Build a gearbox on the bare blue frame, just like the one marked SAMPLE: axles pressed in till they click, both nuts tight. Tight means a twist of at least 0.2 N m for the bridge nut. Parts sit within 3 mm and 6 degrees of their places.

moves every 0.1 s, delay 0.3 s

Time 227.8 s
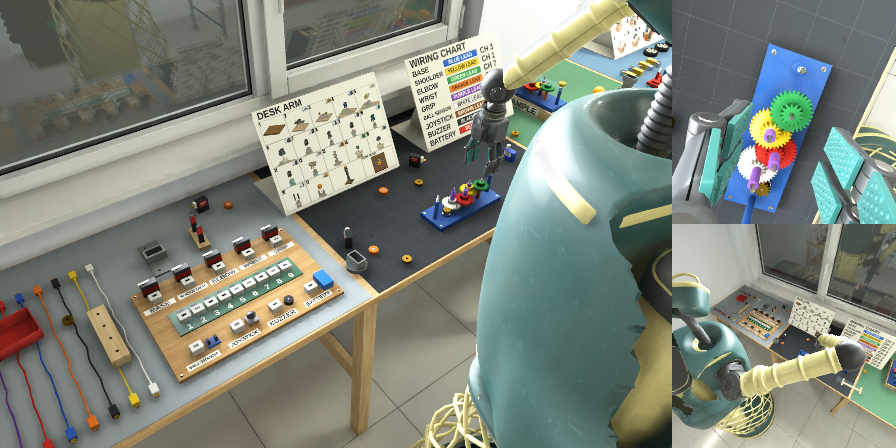C542 R605723569500600500561500421060e684580536

R548500527e534511490
R547500527500499499500e531511490
R547500527e529513490
R547501527501499499500
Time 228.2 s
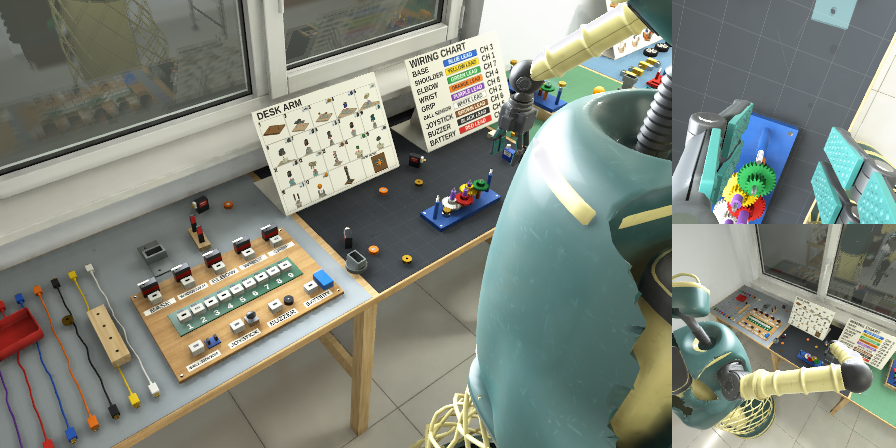C542 R626723581499600500563500422060e701585532

R547503526501499500500
R545508526500499500500e520516494
R542514524500499499500e515518497
R532520519e508518501
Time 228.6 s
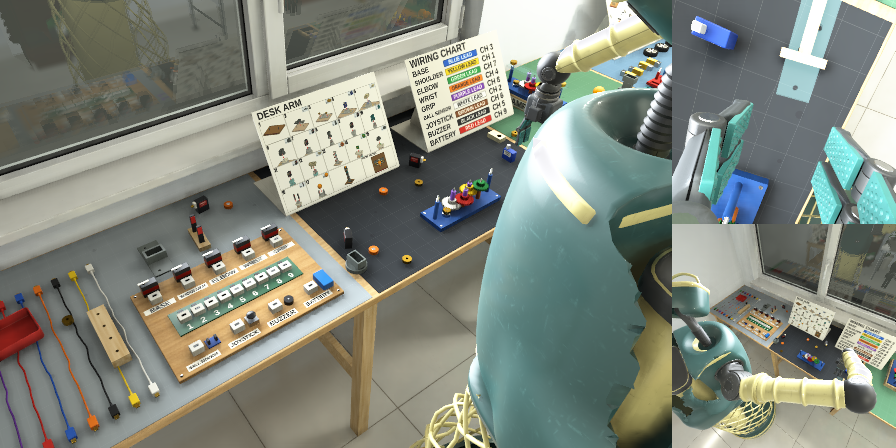C542 R647724594500600500564500423060e714591527

R521524512501499499500
R509521506
R502514501
R499506500
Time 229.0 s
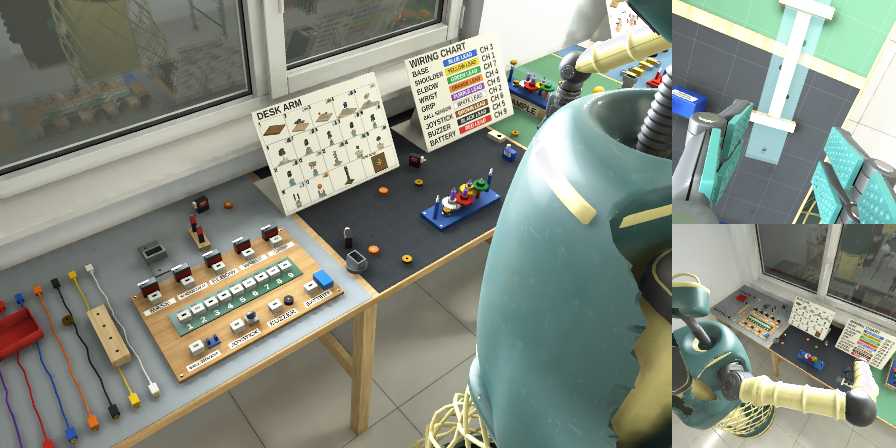C542 R664731603500600499565499424060e718599528

hold
R499499499500500500500
hold
R500500501
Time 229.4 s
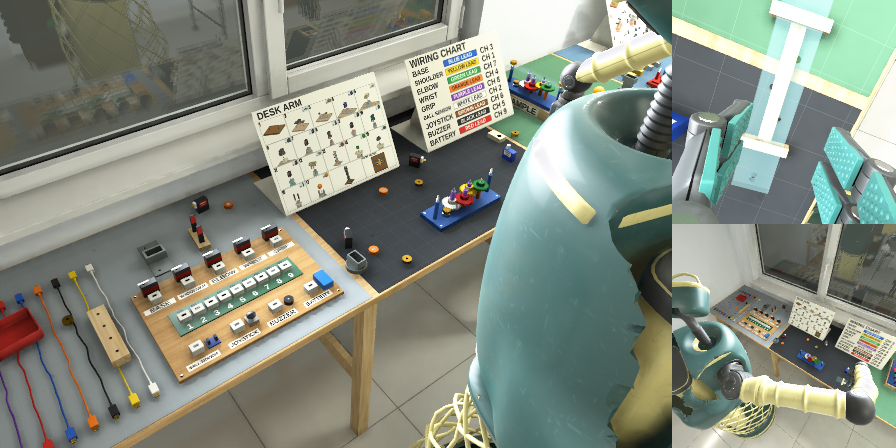C542 R665737604501600500566499425060e717601529

R503502507
R505505513
R506510515
R506514514
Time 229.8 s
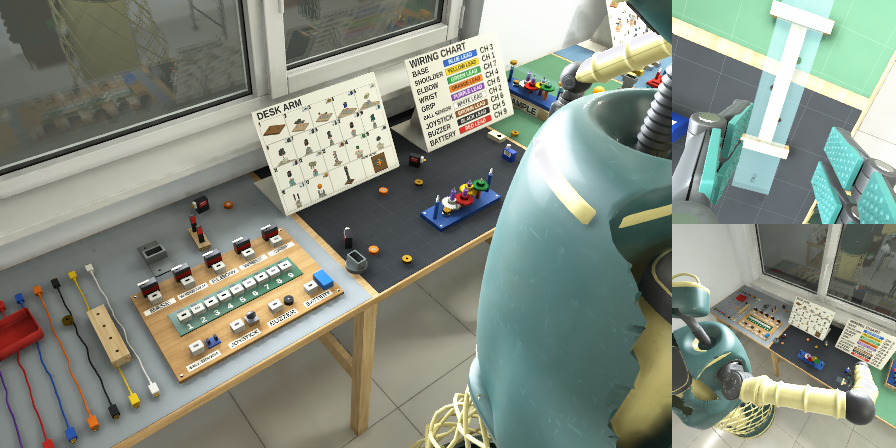C542 R666737605501600500566499425060e716602529

R504517509
R502520503
R500520500e498514504
R499518500e498513504
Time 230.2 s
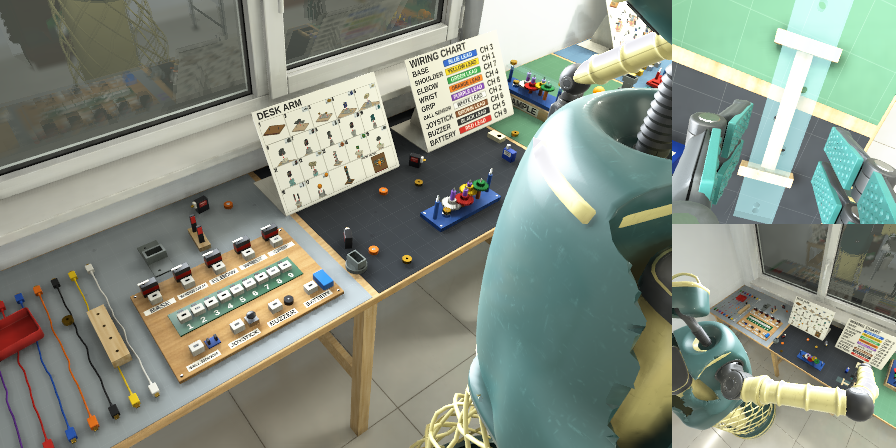C542 R669744611501600499566499425060e713607533

R500514500
R499509499
hold
hold
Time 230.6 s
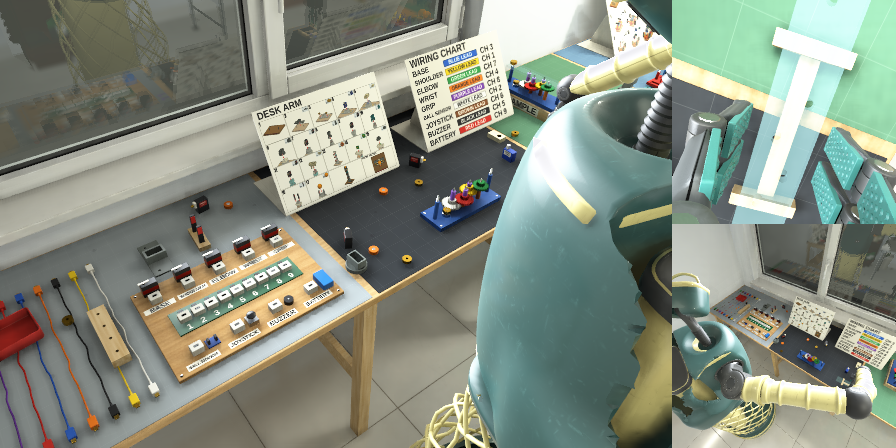C542 R669751612501600499566499425060e712612535

hold
R500500500500500500477
hold
hold
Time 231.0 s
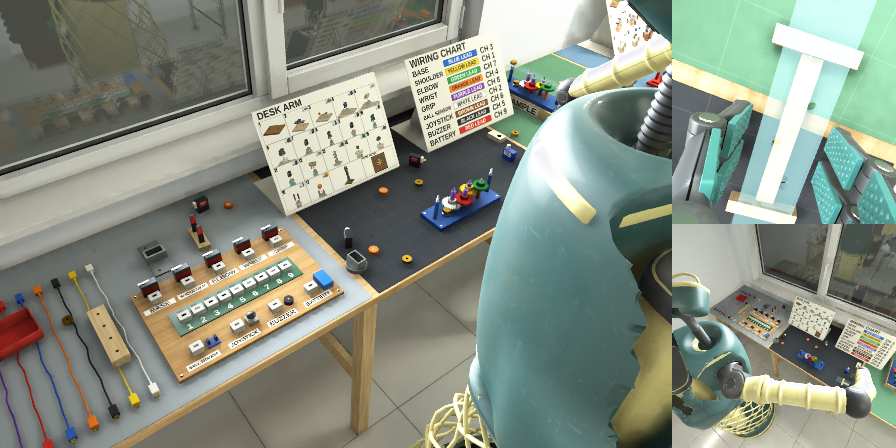C542 R669752611501600500566499425060e711613535

hold
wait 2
R499485499500500500490
R499471499
R499462499500505500500
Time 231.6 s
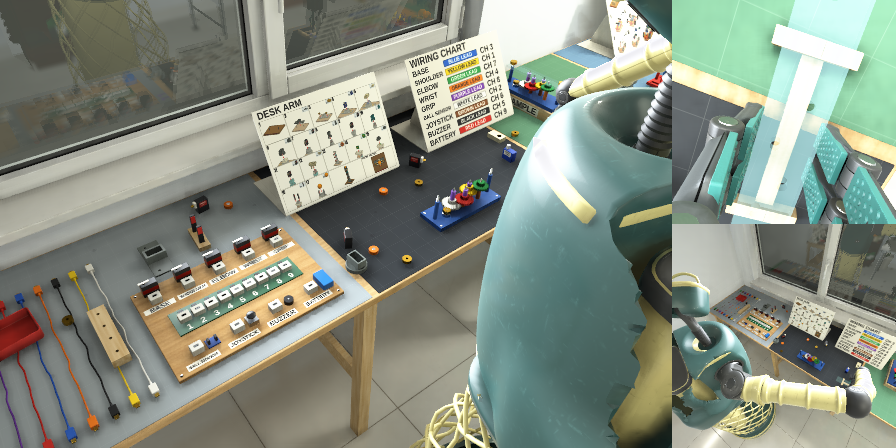C542 R669752611501600500566499425043e711613535

R499462499500511500500
R496467498500516500500e506481491
R495473497499520500500
R492477495499521500500
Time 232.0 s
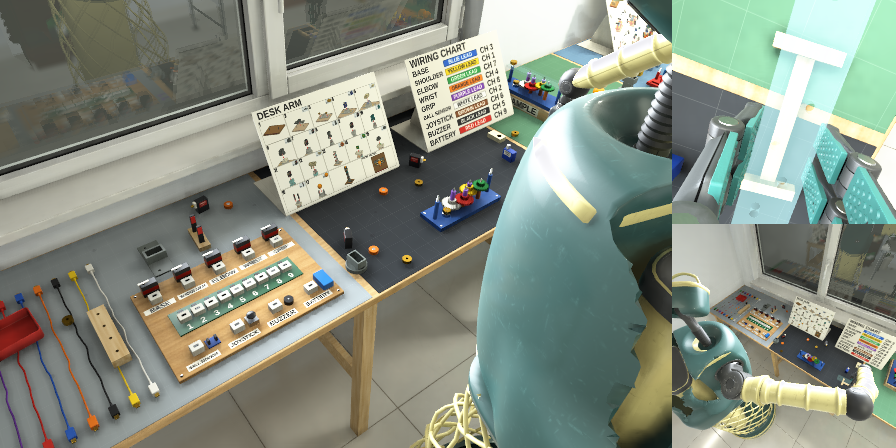C542 R668740611500600500562500421043e714604531

R488479493500521500500
R485482490500521499500
R483484489499521499500
R482488488499520500500e491484499
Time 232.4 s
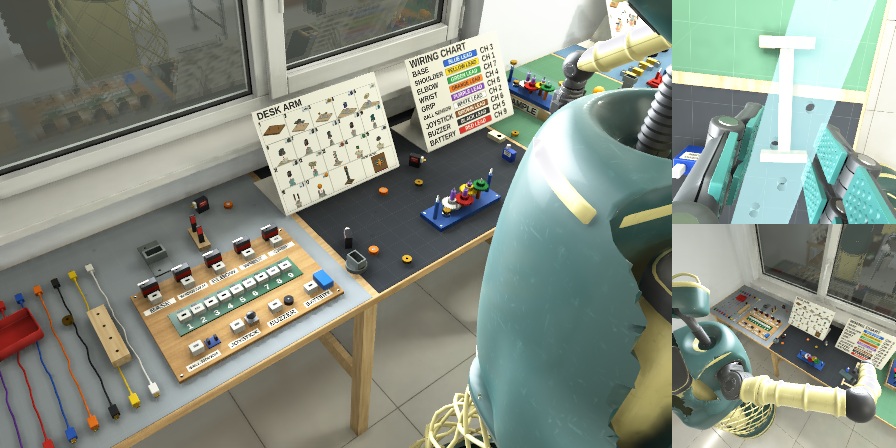C542 R666729610500600500536500407043e714596529

R481490488500520500500e491487500
R480493487500521500500e488486501
R479494487500521500500
R479496486500521500500
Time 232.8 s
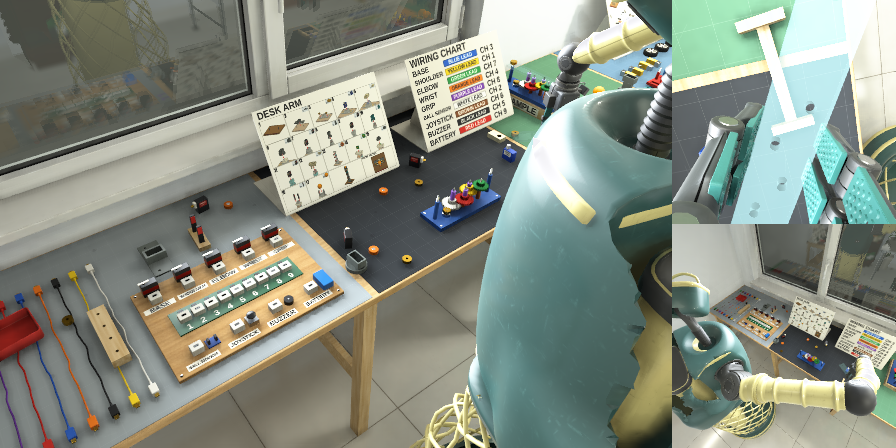C542 R658723605500600500504500400043e710588528

R479498486500521500500
R479498487500520500500
R479498486499520500500
R479499486499521500500
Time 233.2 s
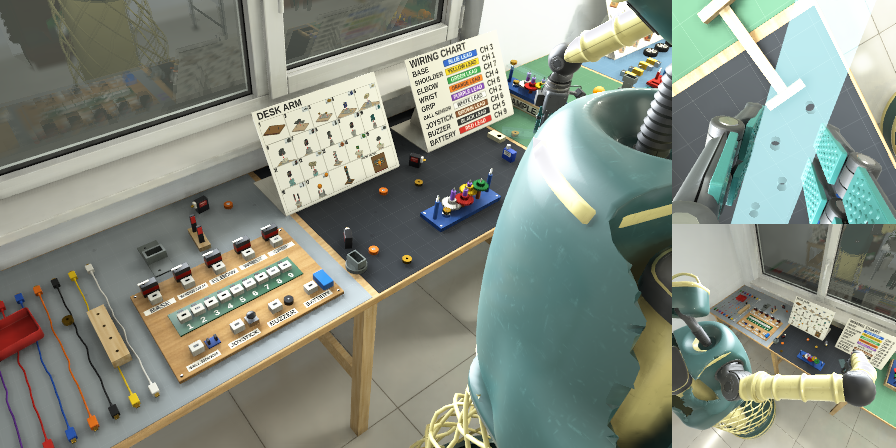C542 R649721599500600500472500404043e702581529

R479500486500521500500e479488503
R479499487500520500500
R480499486500520500500
R480499487500521500500
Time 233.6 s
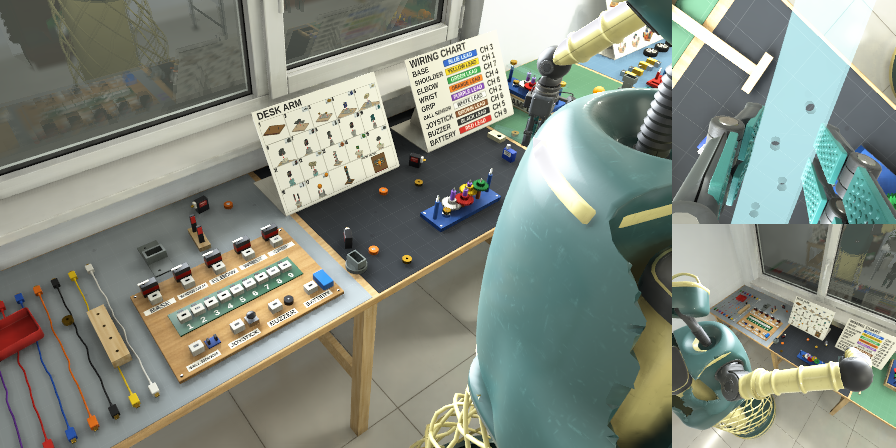C542 R640721593500600499443500418043e691574531

R479498486500521500500
R479498486500521500500
R479499486500520500500
R479500487500520500500e473491500
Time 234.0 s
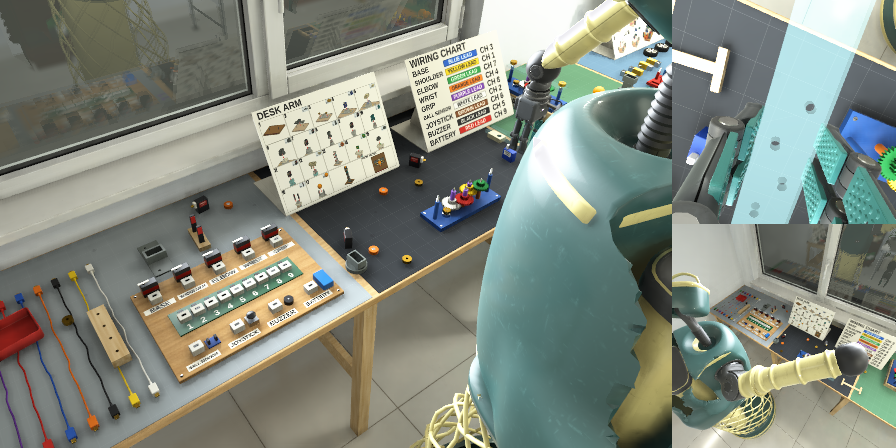C542 R631721587500600500420500440043e679568531

R480500487500521500500e473491499
R480499486499521501500e470490498
R479499486500520500500e468489497
R478499486500520500500e468490497
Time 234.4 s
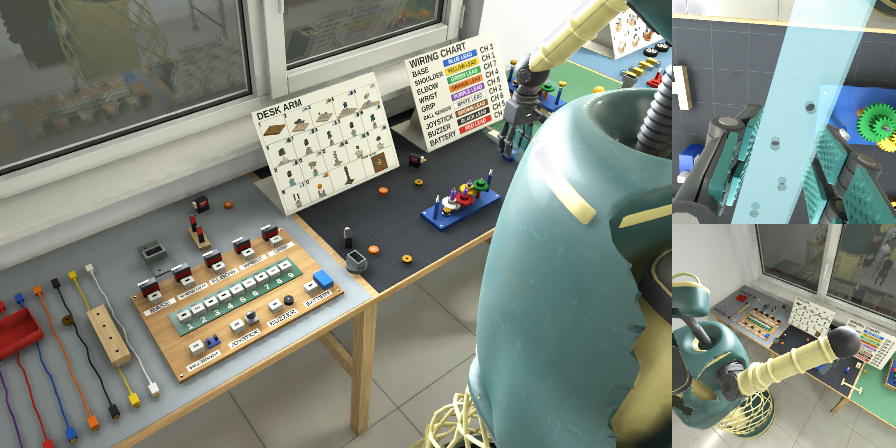C542 R622721581500600500405500468043e665563531

R479499486500521500500e467491496
R480499487500521500500
R480499487500520500500
R479499487500520500500
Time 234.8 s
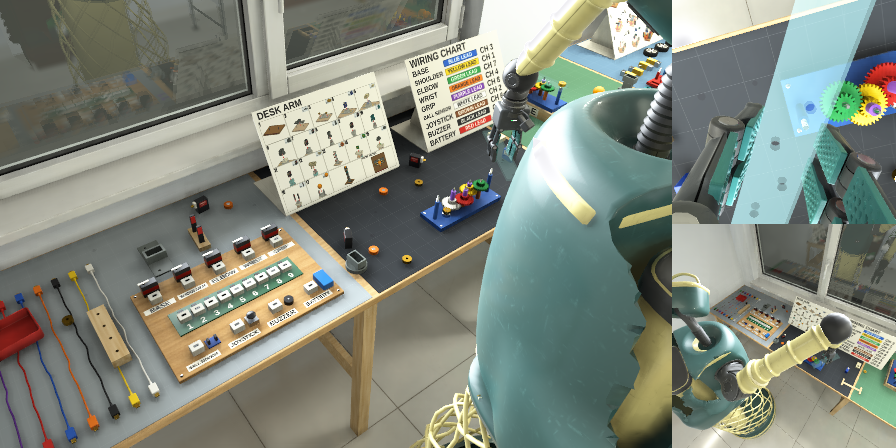C542 R612721575500600500400500504043e651558529

R479500487500521500500
R479501487500521500500
R480501486500520500500
R480502486500520500500
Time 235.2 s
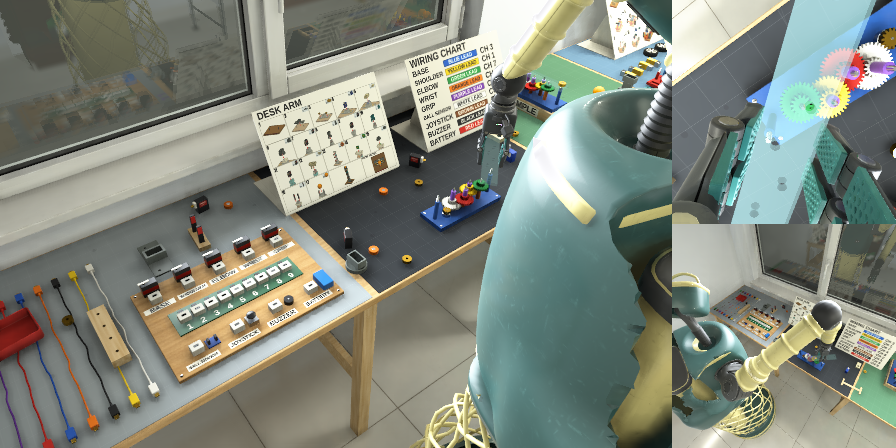C542 R604721570500600500405500532043e635555526

R480503487500521500500
R482505489500519500500
R485507490500517500500
R489508492500514500500
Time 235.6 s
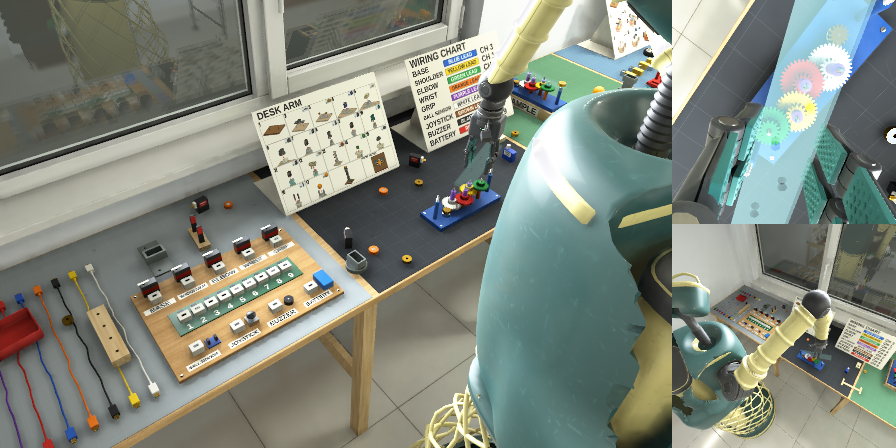C542 R595722564500600500420500560043e621554522

R493509495500511501500
R497512498500506501500
R499514500500502500500
R500509500
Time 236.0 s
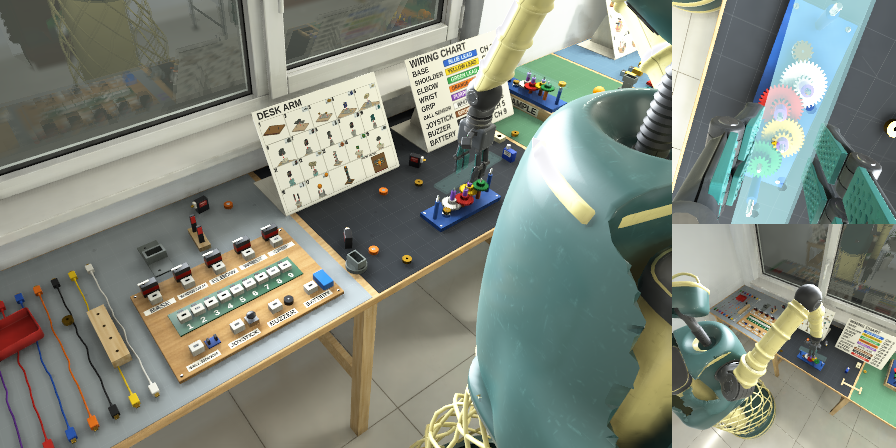C542 R589725560500600500437500578043e612556521

hold
hold
hold
R500500500500500500507
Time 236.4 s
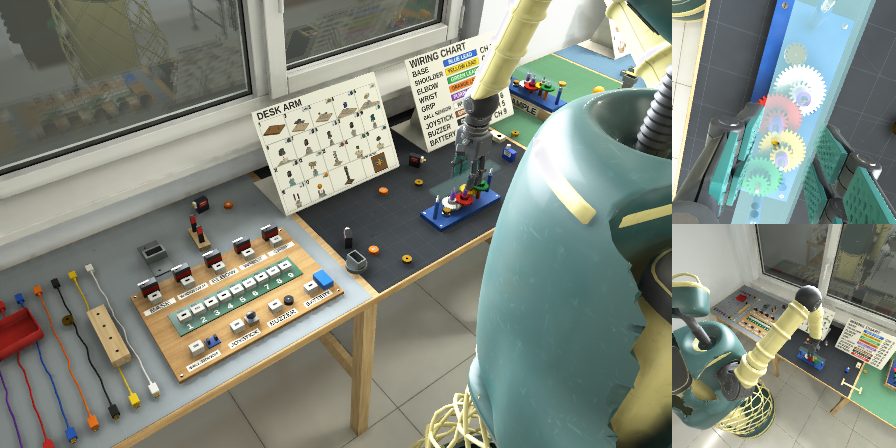C542 R588730560500600500440500580043e610559523

R500502500e504502503
R500504500e504504504
R501504500e501504503
R500503500e499503502
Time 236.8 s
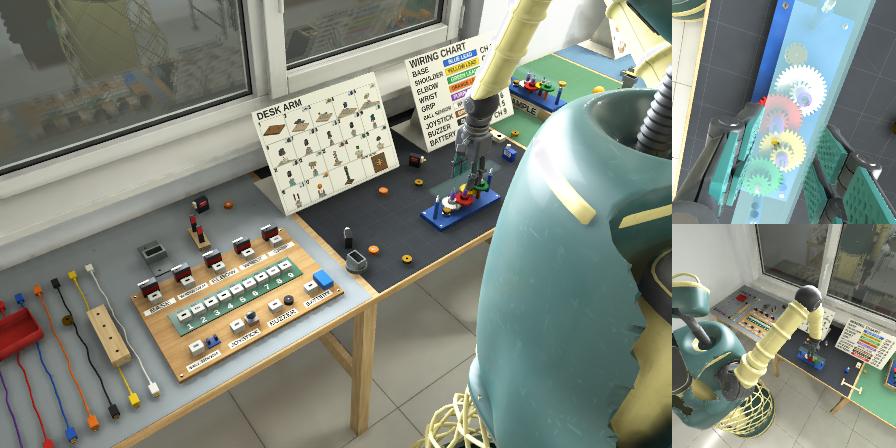C542 R589730560500600500440500580043e611560523

R500502500e499502501
R500503499
R500504499
R500505500
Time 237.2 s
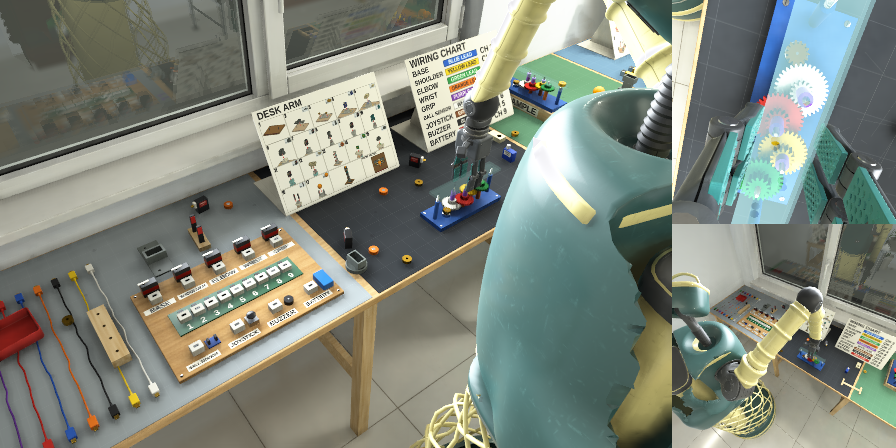C542 R589732560500600500440500580043e610561524

R500505500
R500505500
R500504500
R499504499
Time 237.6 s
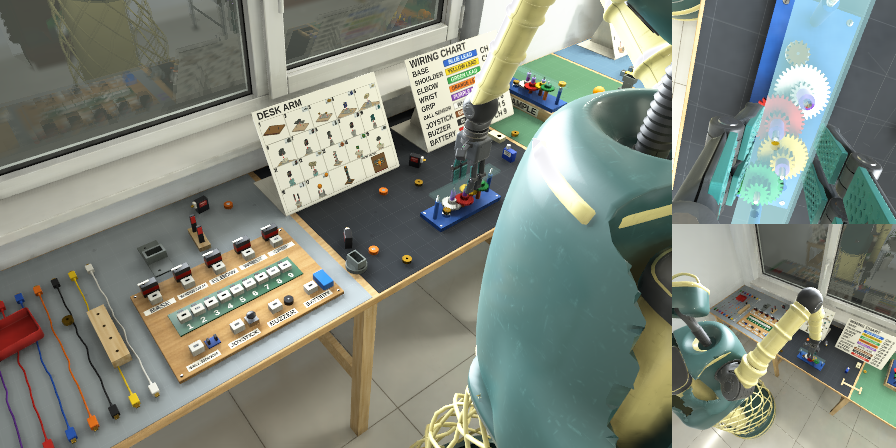C542 R589734560500600500440500580043e610563525

R499504499
R500503500
hold
hold
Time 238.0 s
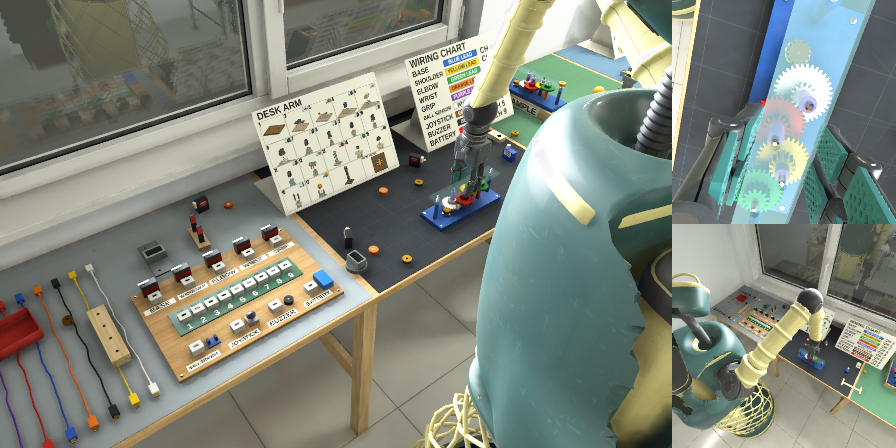C542 R589736560500600500440500580043e609565526

hold
R500500500500500500514
R500500500500500500507
hold
hold
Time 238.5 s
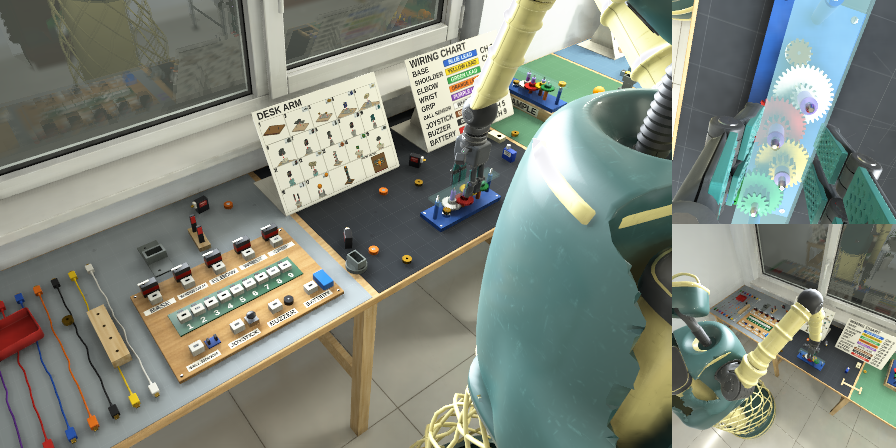C542 R589736560500600500440500580043e609565526

R499494500
R499484500
R500480499500497500492
R500486499500493500500
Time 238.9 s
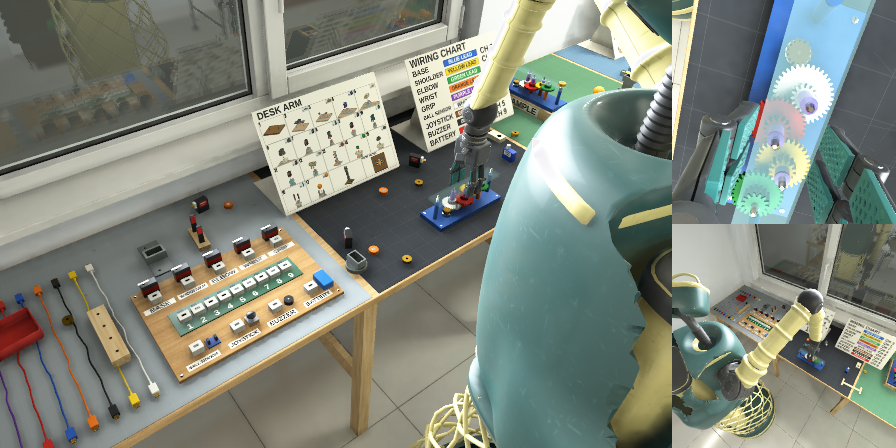C542 R589736560500600500440500580050e610564526

R499493501500490500500
R498497502500490500500
R497497503500490500500
R497496503500490500500
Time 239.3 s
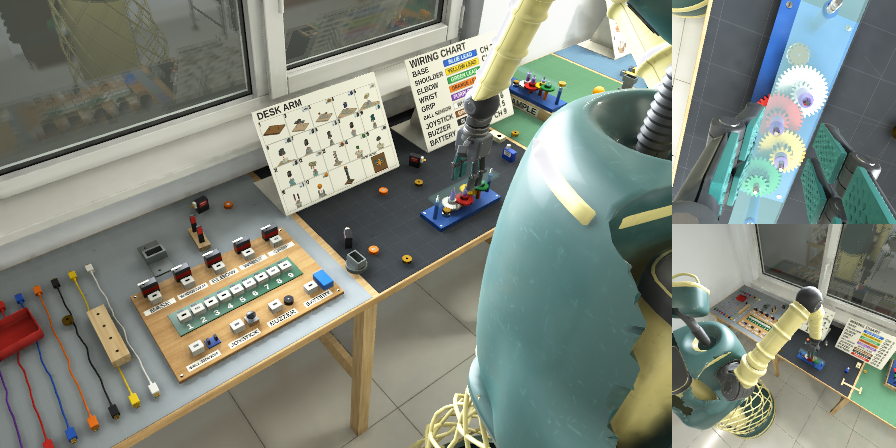C542 R589729560500600501435499576042e612559523

R496496503500488500500
R496497503500486500500
R495497505500485500500
R494497506500483500500
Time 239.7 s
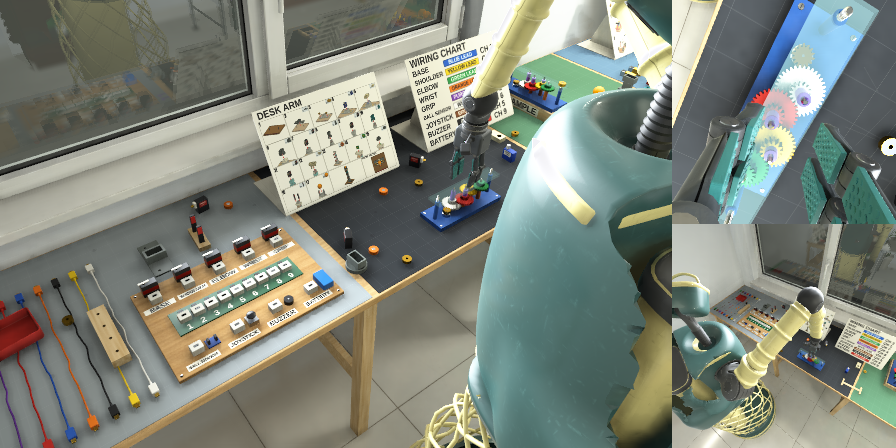C542 R587728561500600501423499564042e614559524

R494497506500482500500
R493498506500481500500e512504506
R493499506500481500500e512505507
R493499506500481500500e511505506
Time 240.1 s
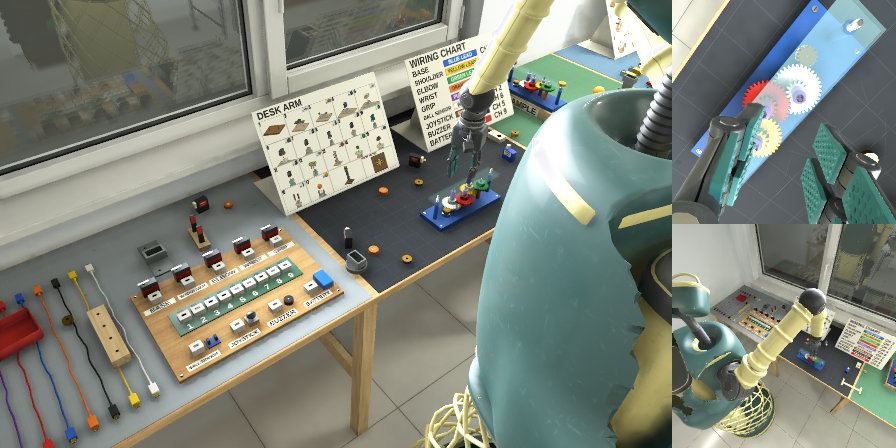C542 R585727563500600500410500543042e618559525

R493498507500481500500e511505506
R494498506500481500500e510506506
R493499506500482500500e510506506
R493500507500482500500e511507507
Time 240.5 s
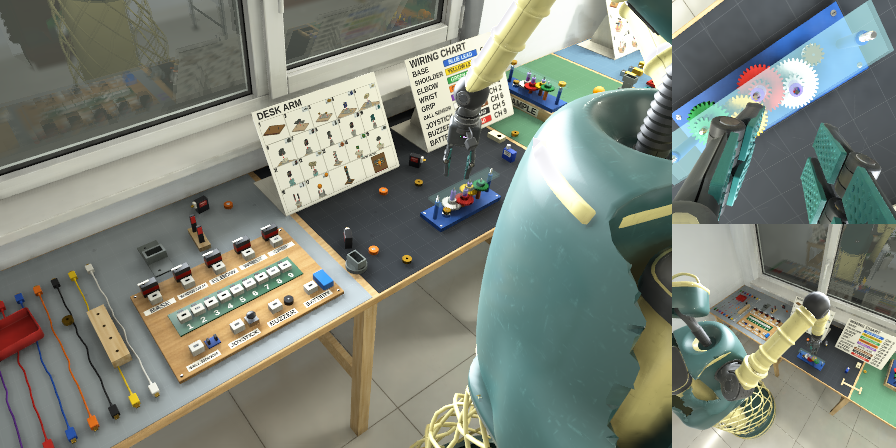C542 R582726566500600500401500515042e623562528

R493499507500481500500e511507507
R494499506500481500500e511507507
R493500506500482500500e510507506
R494500505500483500500e509507506
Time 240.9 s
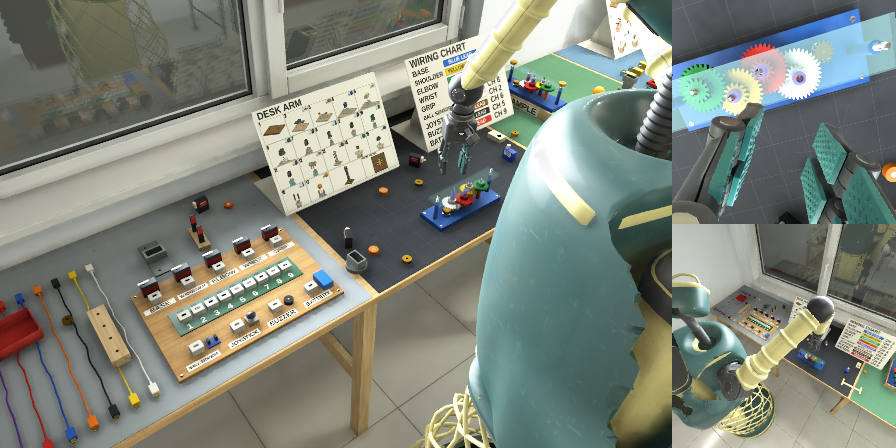C542 R579726569500600500401500483042e627565531

R494500505500485500500e509507505
R496500504500488500500
R496500503500490501500
R497499502500491501500
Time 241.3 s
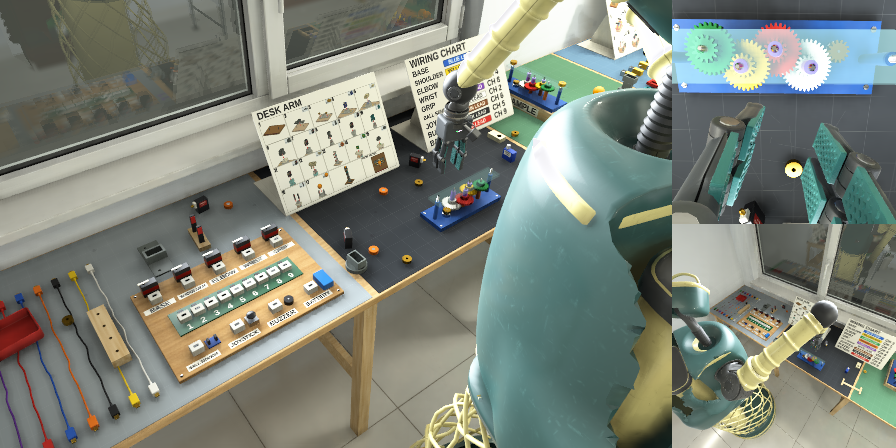C542 R577726572500600500408500460042e632568534

R498499502500492500500
R498500502501492500500
R497500502501491500500
R496500502500490500500
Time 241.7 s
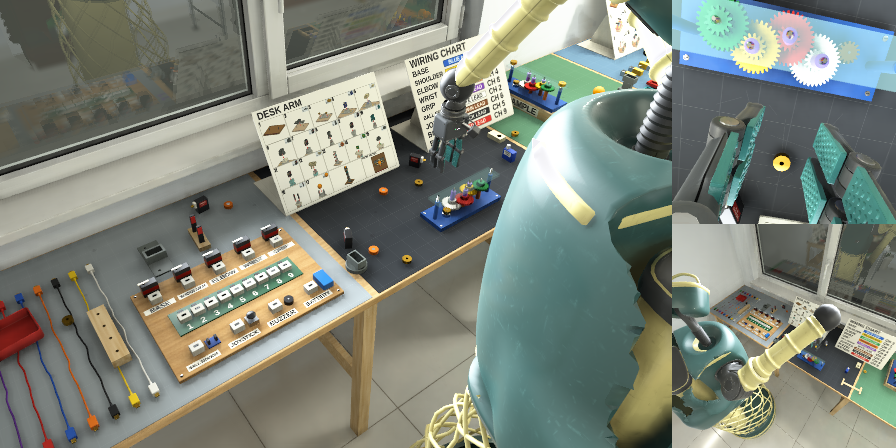C542 R575726573500600500416500445042e634570535

R495500504500488500500
R495500506500485500500
R494501506500482500500
R493501506500481500500e510512507
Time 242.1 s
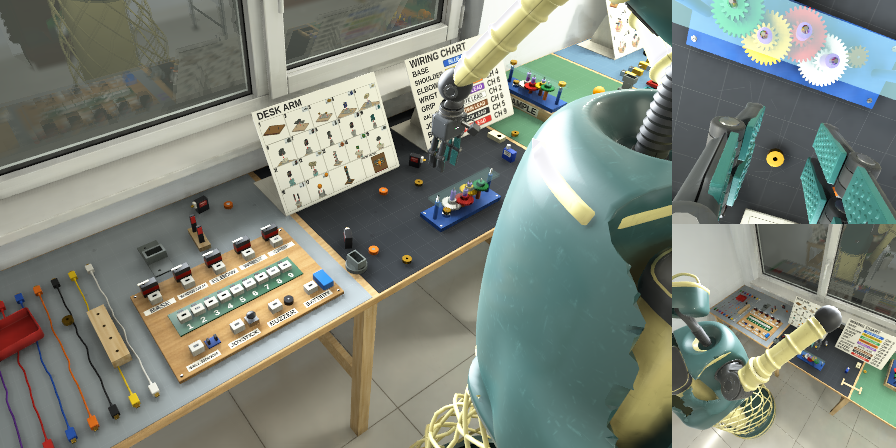C542 R574726574500600500426500433042e635572537

R494501506500481500500e510512507
R494501506500482500500e507511506
R493501506500482500500e506512506
R493502506500481500500
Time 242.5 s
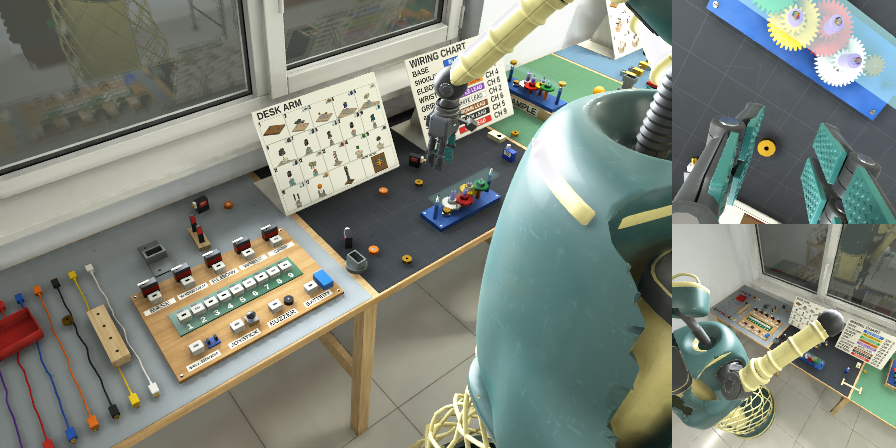C542 R571726577500600500445500417042e639577540

R493503506500481500500
R494503507500481500500
R494503506500481500500
R494504505500481500500
